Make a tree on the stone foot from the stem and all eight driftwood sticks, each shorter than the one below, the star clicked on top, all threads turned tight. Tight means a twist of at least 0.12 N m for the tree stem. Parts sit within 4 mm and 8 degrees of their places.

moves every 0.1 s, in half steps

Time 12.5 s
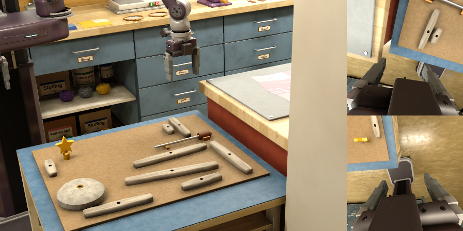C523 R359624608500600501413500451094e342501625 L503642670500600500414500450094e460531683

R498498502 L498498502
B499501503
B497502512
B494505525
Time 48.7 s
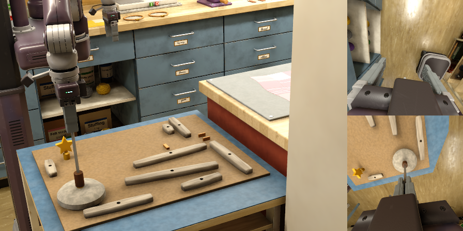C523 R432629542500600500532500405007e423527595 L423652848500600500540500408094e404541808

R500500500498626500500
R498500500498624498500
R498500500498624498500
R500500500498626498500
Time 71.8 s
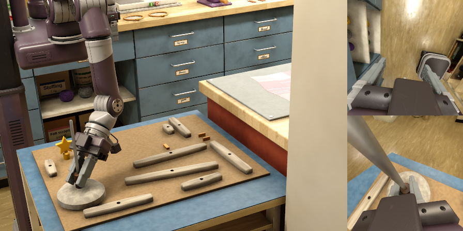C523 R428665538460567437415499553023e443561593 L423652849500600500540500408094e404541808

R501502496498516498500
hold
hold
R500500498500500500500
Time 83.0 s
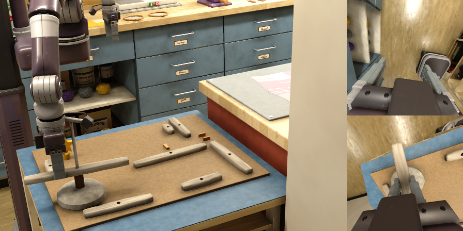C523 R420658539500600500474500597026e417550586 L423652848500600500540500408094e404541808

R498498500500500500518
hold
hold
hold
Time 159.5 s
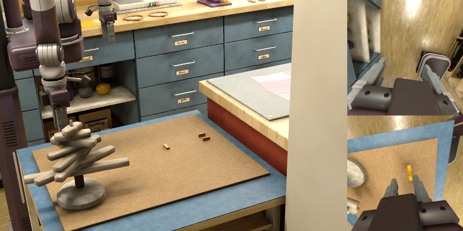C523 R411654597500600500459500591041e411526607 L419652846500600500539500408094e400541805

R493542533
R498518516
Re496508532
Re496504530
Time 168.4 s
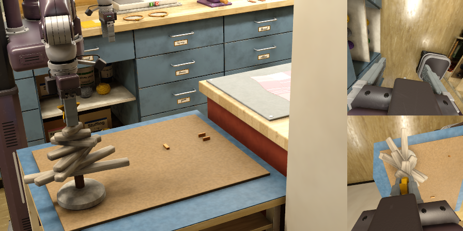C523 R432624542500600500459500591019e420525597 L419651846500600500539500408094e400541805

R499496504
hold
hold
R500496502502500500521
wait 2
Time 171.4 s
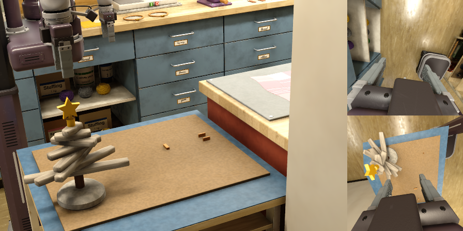C523 R426600570500600500459500591070e414503625 L419652846500600500539500408094e400541805

hold
hold
hold
hold
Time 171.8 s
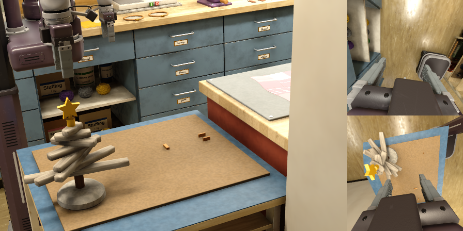C523 R426600570500600500459500591070e414503625 L419652846500600500539500408094e400541805

done
